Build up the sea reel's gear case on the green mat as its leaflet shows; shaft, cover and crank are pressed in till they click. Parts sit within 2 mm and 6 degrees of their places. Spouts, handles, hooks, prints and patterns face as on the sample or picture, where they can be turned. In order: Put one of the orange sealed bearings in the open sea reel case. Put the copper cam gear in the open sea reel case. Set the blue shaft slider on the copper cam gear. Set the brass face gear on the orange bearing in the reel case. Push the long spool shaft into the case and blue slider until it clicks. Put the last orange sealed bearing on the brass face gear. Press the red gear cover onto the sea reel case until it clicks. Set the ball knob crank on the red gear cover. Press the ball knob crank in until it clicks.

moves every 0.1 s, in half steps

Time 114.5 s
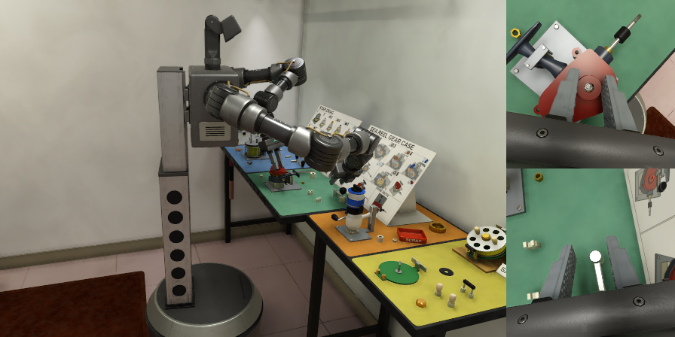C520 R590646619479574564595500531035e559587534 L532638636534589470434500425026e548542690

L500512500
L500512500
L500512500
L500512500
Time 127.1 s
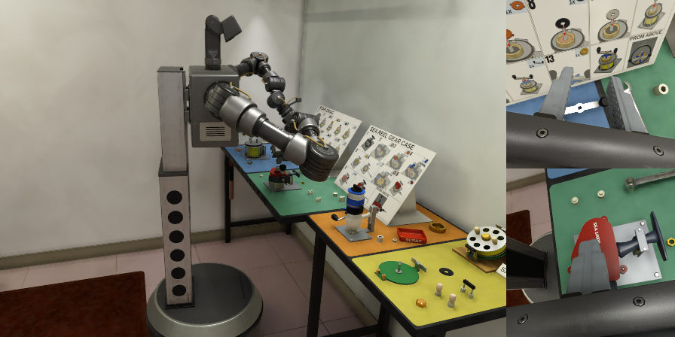C520 R531629638479572566595500530000e556593534 L568619717570571488483500401038e506541783

R528450483500520500540
R532472483500524500540e501446470
R530484485500522500538e503422466
R527490489500520500500e510382465
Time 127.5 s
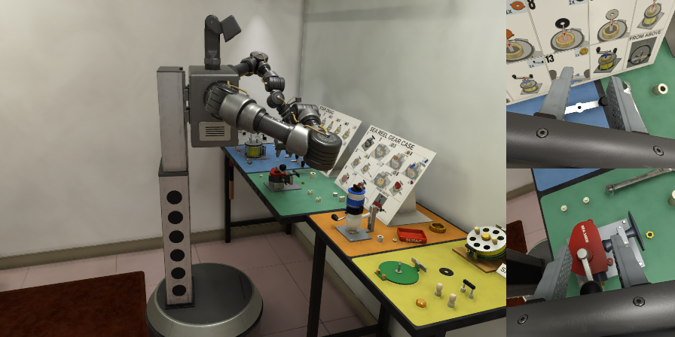C520 R536622635487573568598500519044e557582529 L568618717570571488483500401038e506541783

R532492483500524500500e506364464
R547494473500532500500e492382463
R558494464502538500500e480420458
R562496462502540500500e476458459
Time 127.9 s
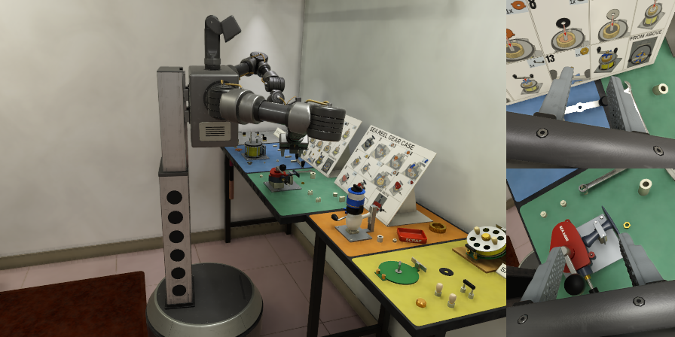C520 R545621631502572569600500498060e556560522 L568618718570571488483500401038e506541783

R560498462502540500500
R562496464500542498500
R560502464500542500500
R562498464500542500500
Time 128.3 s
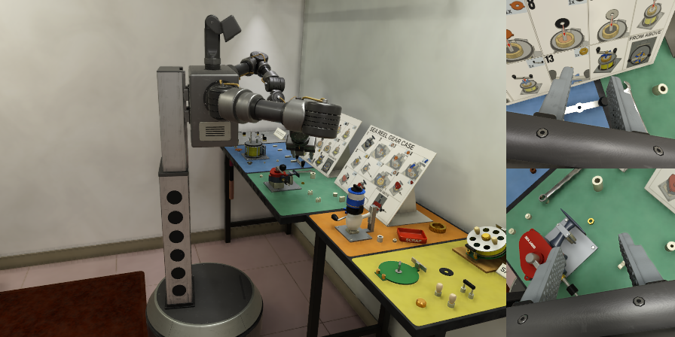C520 R556620623521572567596500471060e552558516 L568618717570571488483500401038e506541783

R560496462500540500500
R560496462500540498500
R560496462500540498500
R560496462500540500500
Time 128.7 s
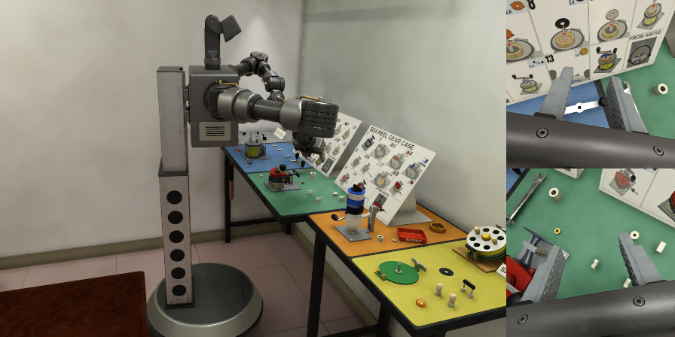C520 R568620616538571559585500447060e550557514 L568618717570571488483500401038e506541783

R560496462500540500500e504482502
R560496462500540500500e505476509
R560496460500542498500e509478513
R558498460500540498500e511478515
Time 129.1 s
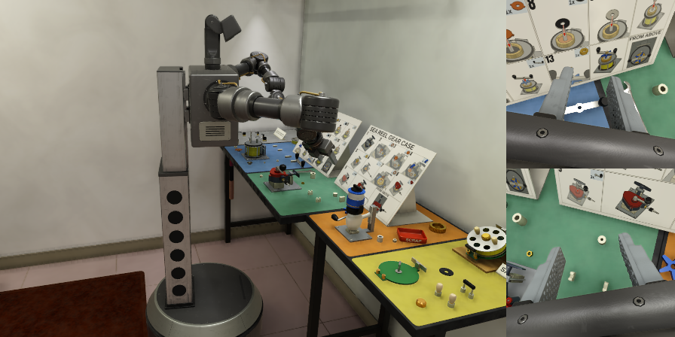C520 R578619610550571549570500429060e550553514 L568618717570571488483500401038e506541783

R554496463500538498500
R541498470500530500500
R528496481500520500500
hold
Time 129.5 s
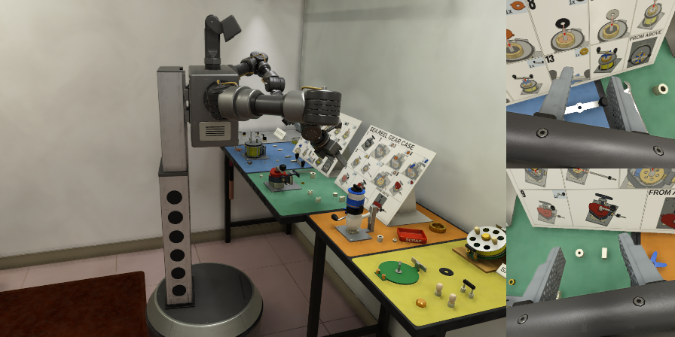C520 R588618603561571536551500414060e552549517 L568618717570571488483500401038e506541783

hold
hold
hold
hold
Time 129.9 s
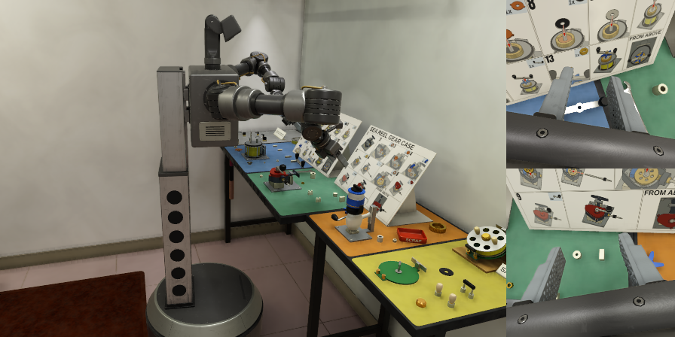C520 R589618602561571535550500414060e553549518 L568618717570571488483500401038e506541783

hold
hold
hold
hold
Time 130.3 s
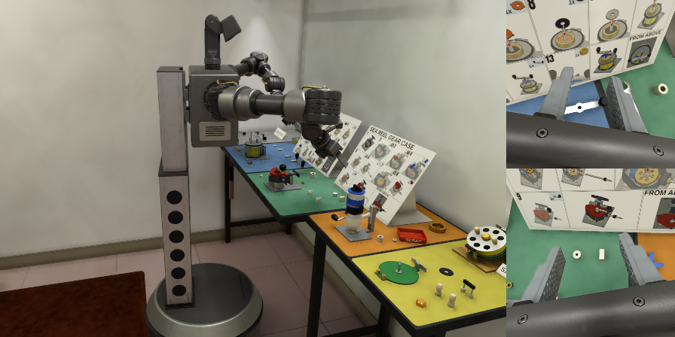C520 R589618603561571535550500414060e553549518 L568618717570571488483500401038e506541783

done
